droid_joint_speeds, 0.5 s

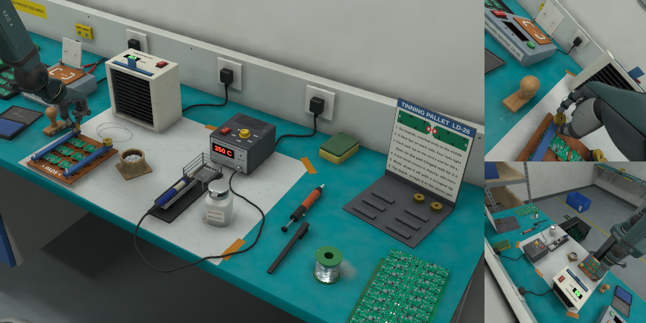R joints -22 29 135 -20 0, 468 185 49, 0 0 -100, 92 38 0, 5, tips 5 32 124, 24 61 126, 7 45 75. Torso joints 574. Base. Camera 38 -1150 917, 47 65 -60, 81 -59 0

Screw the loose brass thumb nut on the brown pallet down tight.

[0.00, 0.00, 0.00, 0.00, 0.00, 1.00, 0.005, -0.019, 0.003, -0.012, 0.021, 0.006, 0.000, 0.000, 0.000, 0.000, 0.000, 0.000, 0.000]
